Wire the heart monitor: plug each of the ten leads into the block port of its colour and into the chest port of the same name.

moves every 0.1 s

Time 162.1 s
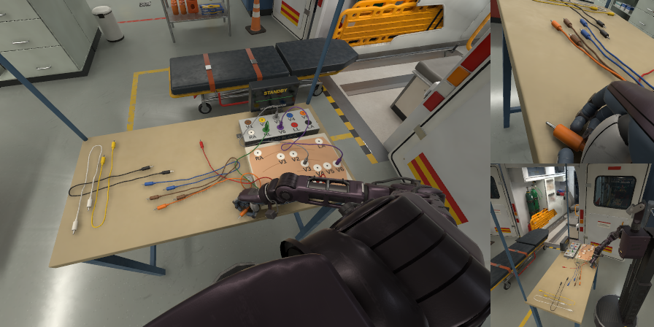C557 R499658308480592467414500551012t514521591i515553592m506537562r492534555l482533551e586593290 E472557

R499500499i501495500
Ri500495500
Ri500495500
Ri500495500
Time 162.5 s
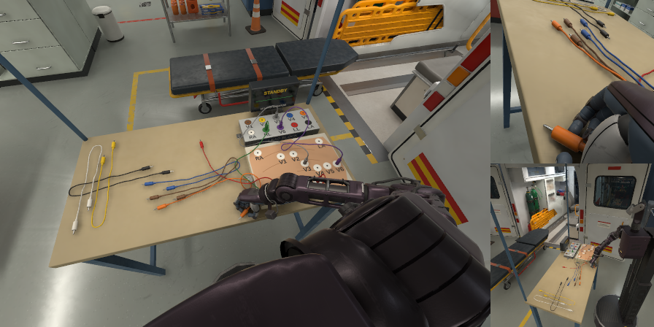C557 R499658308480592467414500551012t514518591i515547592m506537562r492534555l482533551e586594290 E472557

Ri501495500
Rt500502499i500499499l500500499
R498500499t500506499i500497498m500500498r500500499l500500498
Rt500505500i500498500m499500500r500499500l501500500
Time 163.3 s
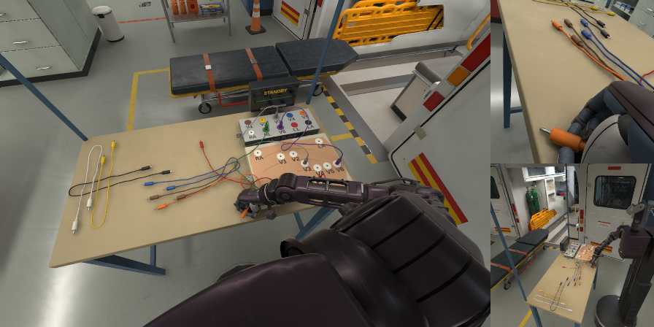C557 R499658308480592467414500551004t514524590i516544592m505537561r492534554l482533549e586594290 E472557

Rm501500497
Rt501506497i502492495m500500497r500500498l501500498
Rt500504499i501494498r500500498
Rt500505500i501496499m500500497r500500498l501500498
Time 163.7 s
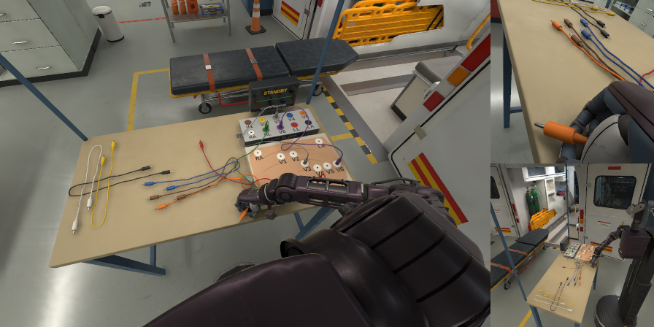C557 R499658308480592467414500551000t515528589i517538589m505537558r492533552l483533547e586594290 E472557

Rt500505499i501495498r500500498l500500498
Rt500506498m500500497r500500498l500500498
Rt500506498r500500498l500500498
R499498500t501508497i502494495m500500498r500501498l500501499
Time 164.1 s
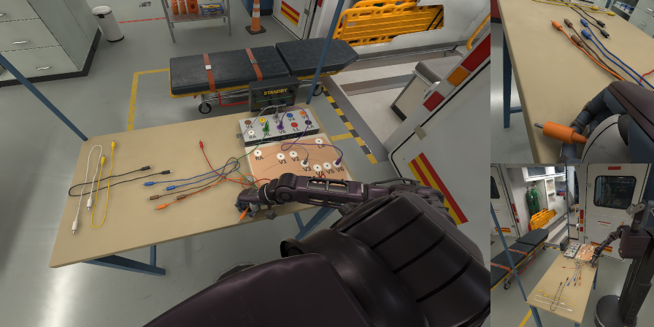C557 R499658308480592467414500551000t515529590i517538590m505537555r492533549l482533544e586594290 E472557

R500488500t502513494i503489491m500501499
R501475501t502516492i503487489m500501499l500501499
R507459503501502499500i503487488m500501499r500501499
R514448507502503499500t502515491l500501499
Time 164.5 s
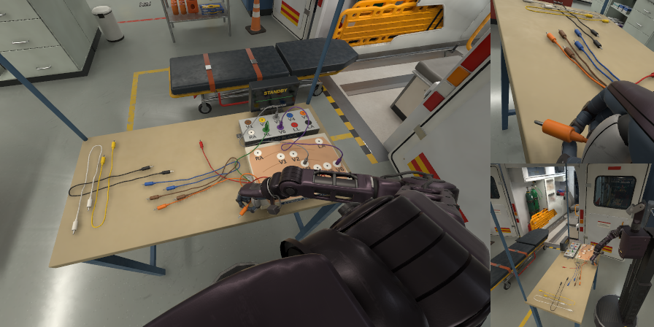C557 R501646309480593468415500553000t515530590i517538590m505538553r492535548l482534543e589589291 E472557

R521441511503504498500t502515491
R527441514503504497500r499501499
R534451518505504496500
R539460521506504495500
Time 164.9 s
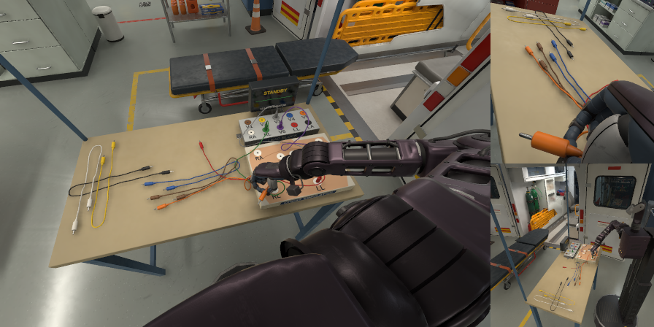C557 R511627315482595474418500557000t515530590i517538590m505538553r491535547l482535543e599564297 E472557

R546469525509504494500e495385519
R554473528511505492500e492403500
R563478532515506487500e501433478
R567483532519507483500
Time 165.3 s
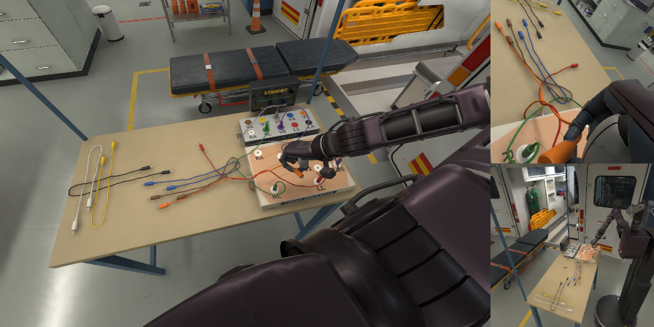C557 R535616327494600492422500563000t515530590i517538590m505538553r491536547l482535543e598527298 E472557

R567490532525507477500
R566495532530507472500
R561503532532506469500
R556512532533506468500
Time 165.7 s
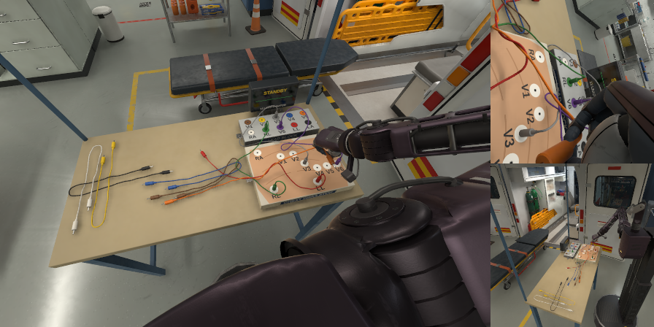C557 R561615341529591529428501570000t515531590i517538590m505538553r491536547l482535543e603525286 E472557

R546525529532505471500
R535537526529504474500
R521544519522502481500
R511547512515501487500
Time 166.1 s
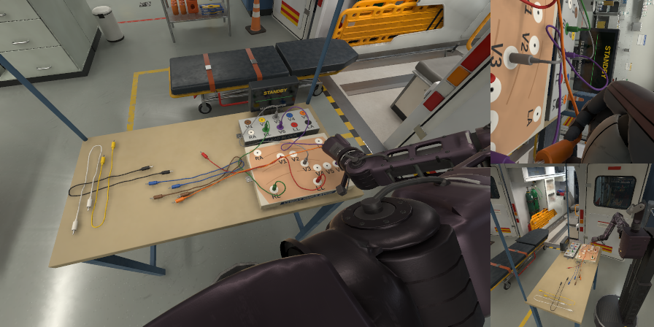C557 R575628351554564554431497572000t514531590i517538590m505538553r491536547l482535543e603542292 E472557

R504541505508501493500
R500531501
R499518499t502513493i503489490m500500499
R498508499500500499500t501510495i502491492r500501499
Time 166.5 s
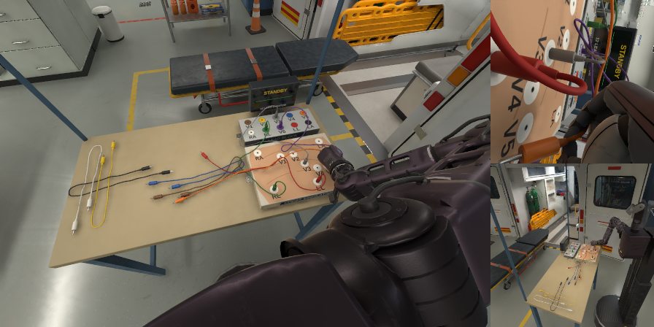C557 R576638352557559557432496573000t514531590i517538590m505538553r491536547l482535543e600554299 E472557

Rt501506497i501494495
hold
R499499500
hold
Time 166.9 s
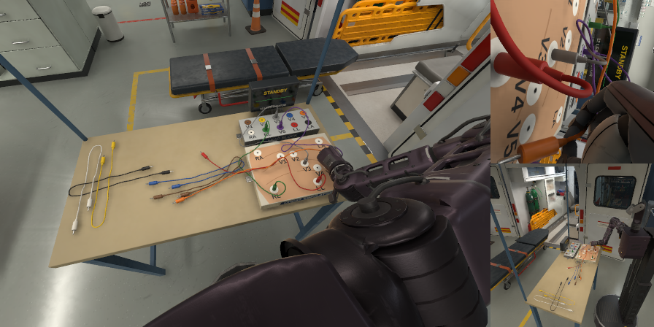C557 R576639352558559557431497573000t514530590i517538590m505538552r491536547l482535543e600555299 E472557

hold
R499499500
hold
hold
R498486498
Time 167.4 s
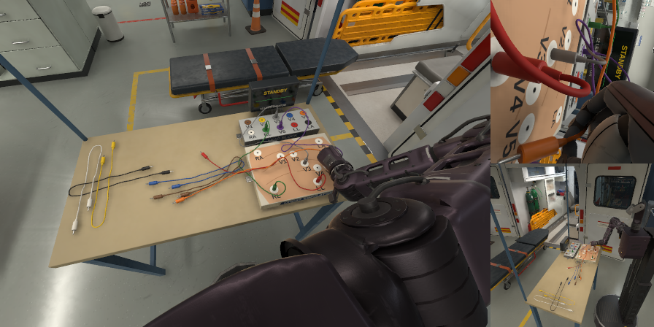C557 R576638352558559557431497573000t514530590i517538590m505538552r491536547l482535543e600554299 E472557

R496472496499500499500
R491460493496500499500i501495496
R485459490494498501500t501505498
R473468487490496506500
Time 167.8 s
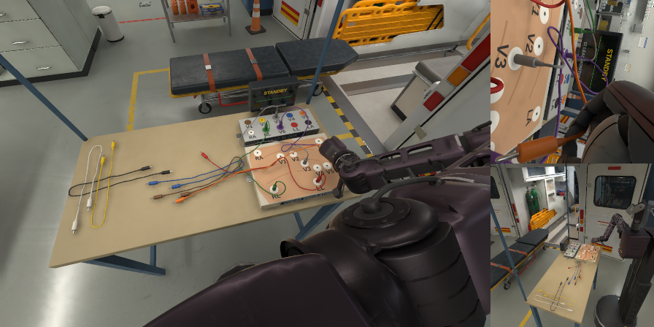C557 R572624349557562554430500572000t514530590i517538590m505538552r491536547l482535543e603544294 E472557

R463481485487495510500
R456489485485494512500
R454492485484493513500
R455493485484493513500t501507497i502493495
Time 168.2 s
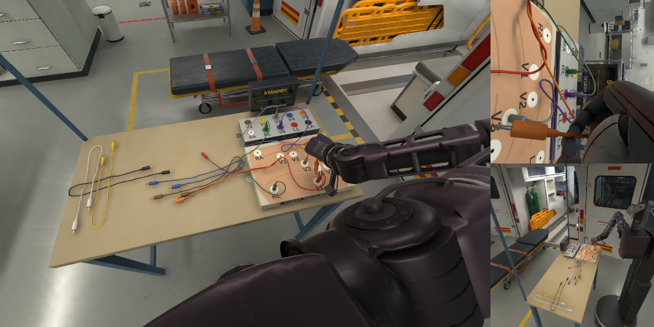C557 R555620342541580544425503566000t514530590i517538590m505538552r491536547l482535543e603540292 E472557

R455493485484493514500t501508496i502492494
R454492485484493514500t501509495i502491493
R454492485484493514500t501510495i502490492
R455494485484493513500t502512494i503489491
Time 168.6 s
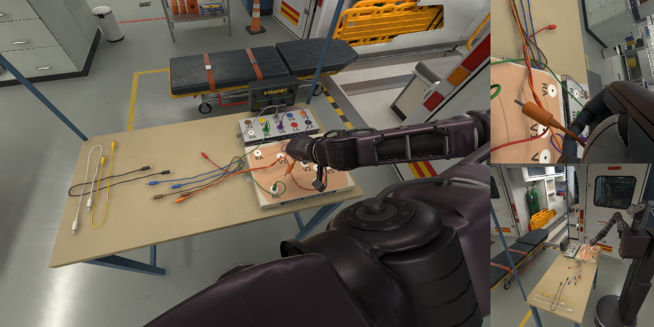C557 R537618336522593528418502558000t514530590i517538590m505538552r491536547l482535543e603541294 E472557

R454496484485494513500
R454501485487495510500
R454507485490497508500
R455513485492499506500
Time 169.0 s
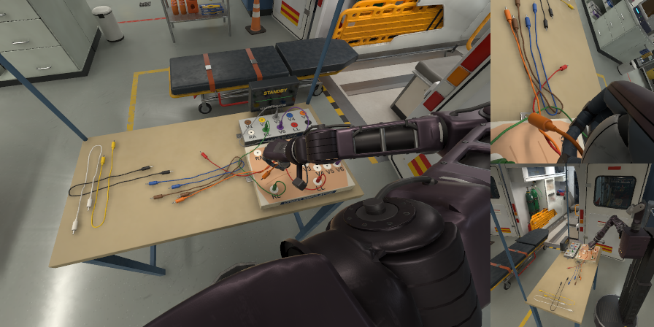C557 R522619331510598515415500553000t514531590i517538591m505538552r491536547l482535543e599550301 E472557

R456515485493500505500t501508496i502492494
R456516485493500504500t501504498i501495496
R456516484494500504500t501506497i501494495
R456517484494500504500t501507496i502493494
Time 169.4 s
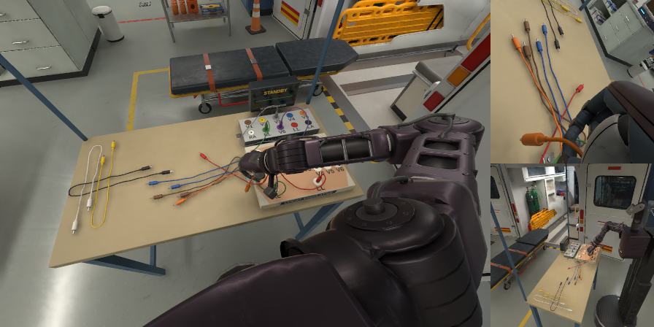C557 R503626323503600505415500553000t514530590i517538590m505538552r491536547l482535543e589566309 E472557

R456517484494500504500t501509496i502492494e467535516
R456517484494500504500t501510495i502491493e465533514
R456516485494500504500t502511495i503490492e465532510
R460519486495500503500t502511494i503489491
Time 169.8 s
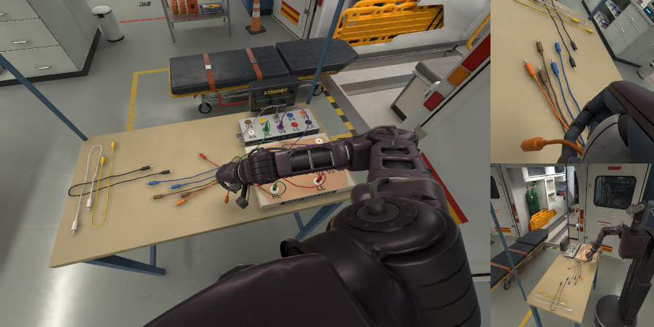C557 R486632317498600496415500553000t514531590i517538591m505538552r491536547l482535543e576580314 E472557

R465524488496500502500
R483532496500500500500
R500536504504500498500
R509531507506500497500
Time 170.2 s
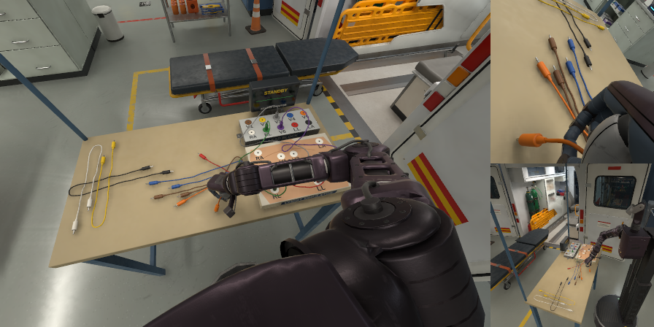C557 R481645317499600497415500553000t514530590i517538590m505538552r491536547l482535543e568590313 E472557

R508521505505500498500
R504511502
hold
hold
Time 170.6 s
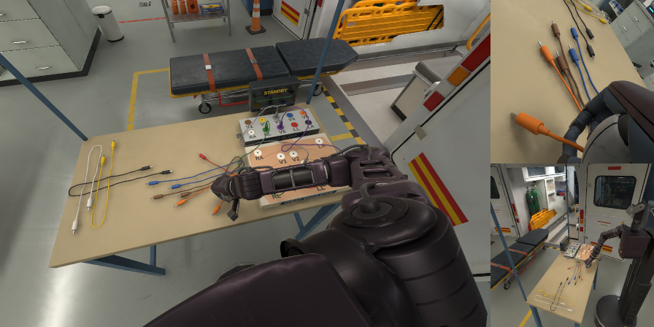C557 R482649318500600500415500553000t514530590i517538590m505538552r491536547l482535543e569591311 E472557

hold
Rt502509495i502493493m500500501r500500501
Rt500500499i499506499m500498503r500499503l500500501
Rt499488501i497521501m500498506r500498506l500499504
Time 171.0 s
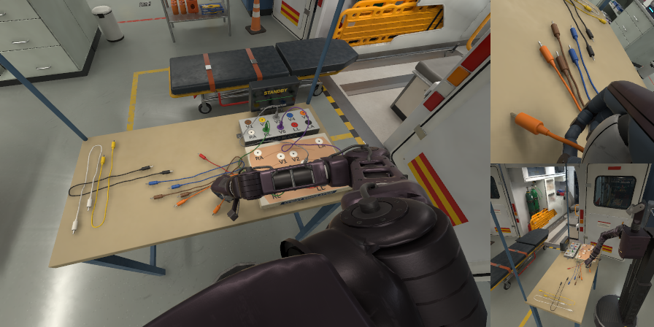C557 R482649318500600500415500553000t514531589i516542590m505537554r491536549l482535544e569591311 E472557

Rt499483502i497526501m500499508r500498507l501498506
Rt499485501i497520501
Rm500501504r500499503l500499503
Rt500497500
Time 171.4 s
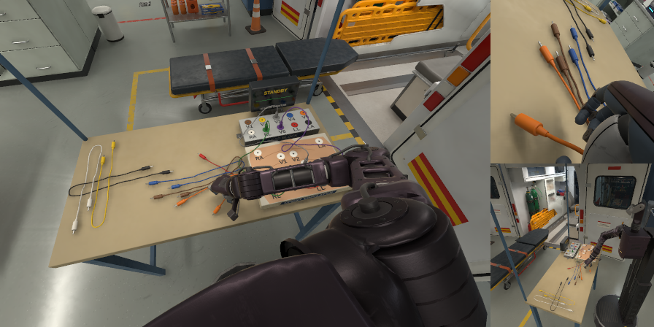C557 R482649318500600500415500553025t513514591i513565591m505537562r492533555l482532550e569591311 E472557

Rr500500501l500500501
Rm500500501
hold
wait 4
R499497499
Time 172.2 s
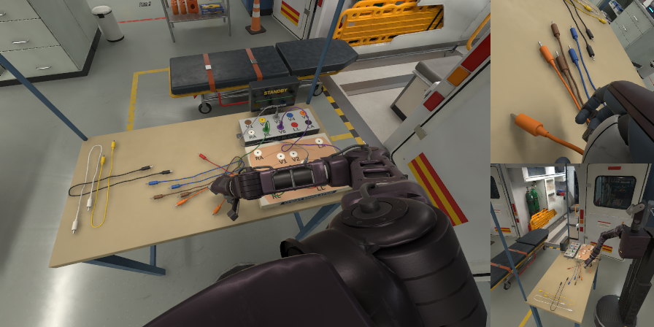C557 R482649318500600500415500553025t514514591i513565591m505537563r492534556l482533550e569591311 E472557

R499491499
R500489500496498501500
R500493500489495504500
R500501500482493507500
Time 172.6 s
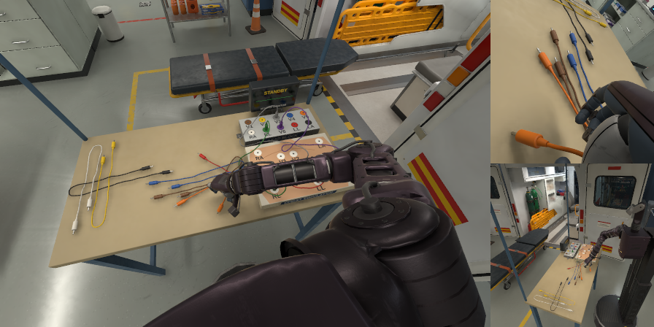C557 R483646318498600494414501550025t514514591i513565591m505537563r492534556l482533550e570588313 E472557

R499507500477491510500
R499511500474490512500e498476518
R499511501477491511500
R499509504482494509500e491489512
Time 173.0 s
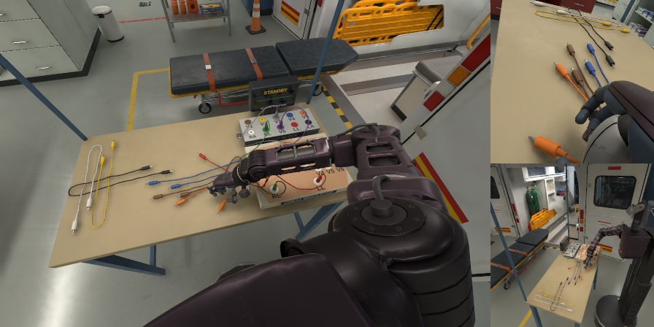C557 R482649317487592463408503538025t513514591i513565591m505537563r492534556l482533550e569580319 E472557

R499508502484494508500e492505501
R498507500487495507500e495514494
R498504498490496506500e496516492
R499502498494498503500e498511494
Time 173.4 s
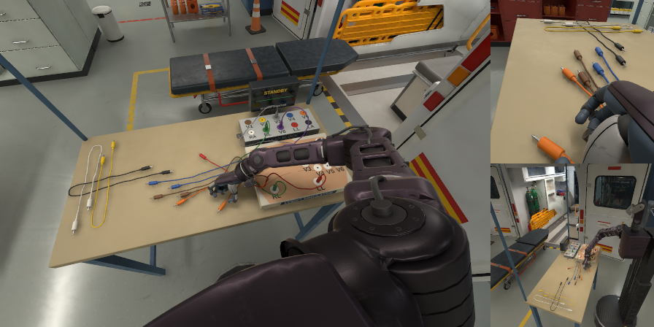C557 R481651317482583446405500532025t513514591i513565591m505537563r492534556l482533550e567584318 E472557

hold
hold
hold
hold
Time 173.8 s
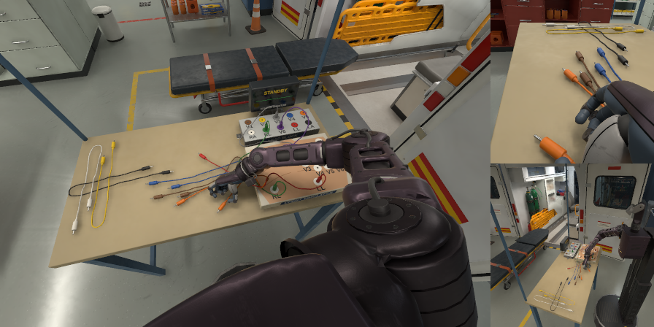C557 R482652317482581444405500531025t513514591i513565591m505537563r492534556l482533550e567585317 E472557

hold
hold
R499500498
hold
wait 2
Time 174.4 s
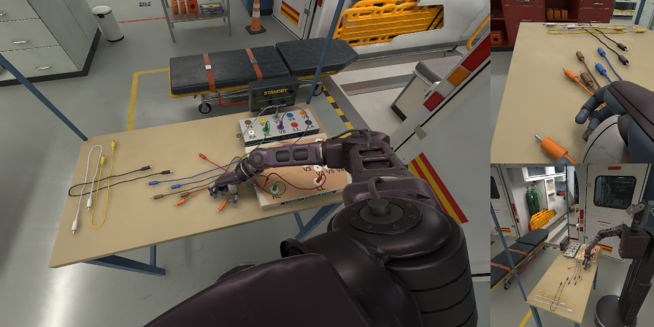C557 R481652317482581444405500531025t513514591i513565591m505537563r492534556l482533550e567585317 E472557

R505497501t500504499i500497499
R509495503500501500500t501515496i502486495m500500498r500500498l500501499
R511497504500502500500t500507499i501494499m500500499r500500499
R508501502t502516495i503485495m500500498r500500498l500500498
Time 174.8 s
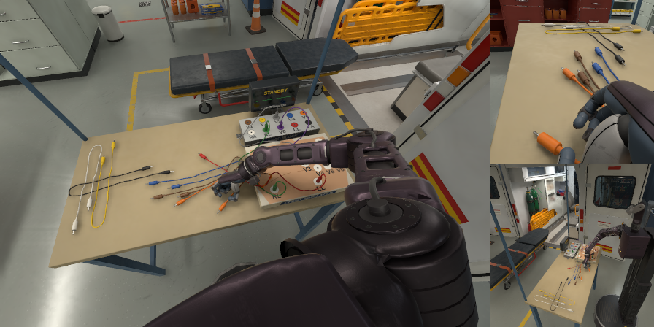C557 R484651318481581444405500532010t514523589i515556588m505537561r492534554l482533549e569584316 E472557

R504503501t500493502i499506503m500500501r500500501l500500501
hold
hold
Ri499504501
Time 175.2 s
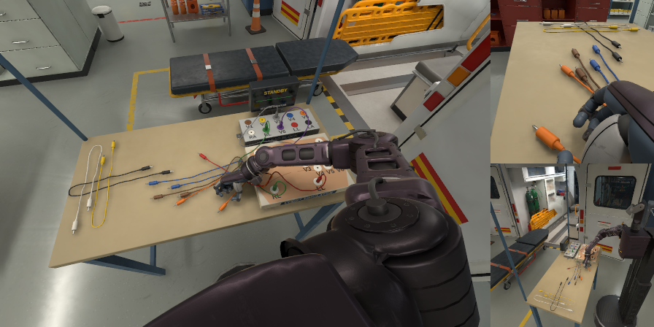C557 R485652318481581444406500533018t514518590i514561591m505536562r492534555l482533550e570584316 E472557

hold
R498501497502503499500t500505500i500495500
R496502492506507497500
R494504489509510496500
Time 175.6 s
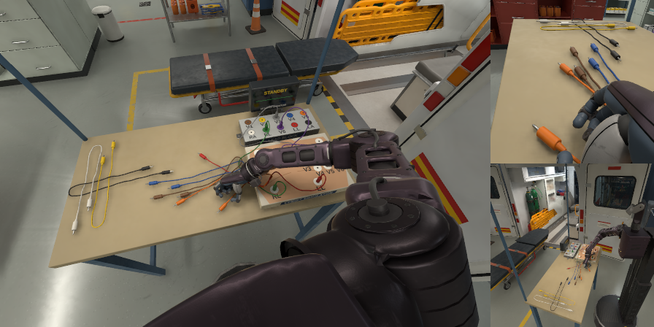C557 R485652317480583448407501537015t514520591i514558591m505537562r492534555l482533550e570583316 E472557

R493507488509509497500i500495500
R493509490506507499500e498502500
R495512492t501502500i501495500e497507498
R497510496t501503500i501495500
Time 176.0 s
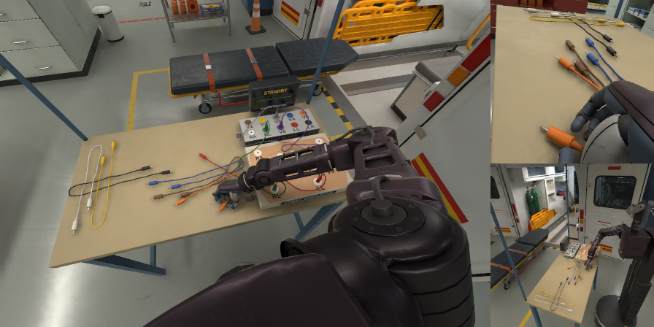C557 R483656314478588457411499545010t514523591i515553592m505537562r492534555l482533550e569583317 E472557

R499507498i500495500
Rt500503500i500495500
Rt500503500i501495500
Rt500501499i501498499
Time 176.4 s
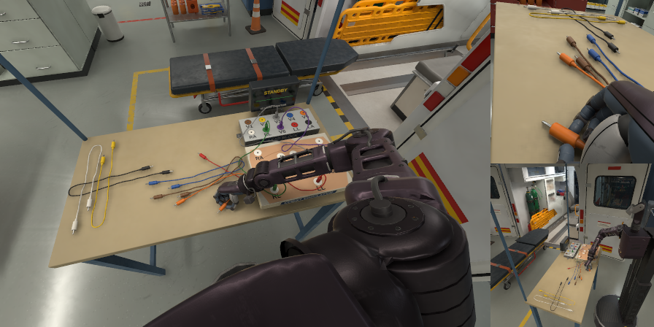C557 R483657314478588457411500546005t515525591i515549592m505537562r492534555l482533550e569583317 E472557

Rt500504498i501496498m500500498r500500498l501500498
Rt500505497i500495497m500500497
R499498499t501507497i501494497r500500497
R499490499t501512495i502489494m500500497l500500498
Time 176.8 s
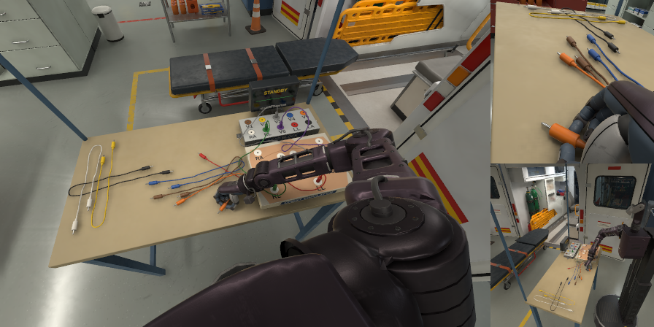C557 R483657314478588457411500546004t515526590i515547591m506537560r492534554l482533548e569583317 E472557

R501479500501500499500t502517491i504485490r500500498
R505463505505501497500i503485490m500500497r500500498l500500498
R510451510510501494500t501513494i502489494r500500498l501500498
R514443516514502492500t501513494m500500498r500500498
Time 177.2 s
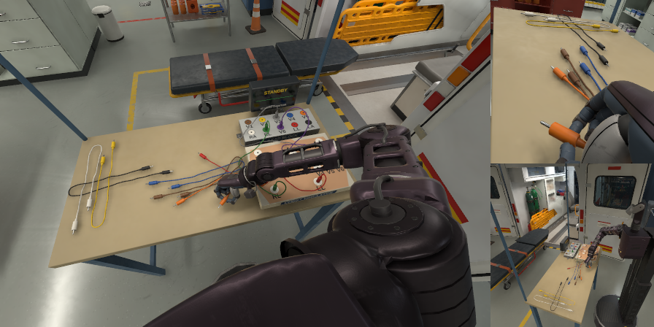C557 R485645316481591463411500546002t515527590i516546591m506537557r492534552l482533546e575578316 E472557

R518443520516502491500t501515493i502488493m500500498r500500498l500501498
R524447528518502491500t501517492i503486491m500500498r500500498l500500498
R531455536519502490500t502518491i503485490m500500498r500500498l500500498
R538467544519502489500m500501498r500501498l500501499
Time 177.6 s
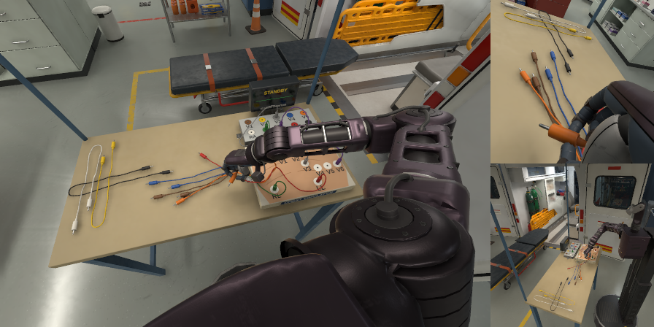C557 R494625327491599486413500549002t514527590i516546591m506537554r492534550l482534544e583566315 E472557

R543477548518503488500l500501499
R546483551519503488500t502515492i503486491r500501498
R548486549519502488500t502510496i502490495m500500499l500501499
R553488543521502487500t501508497i501492496r500501499
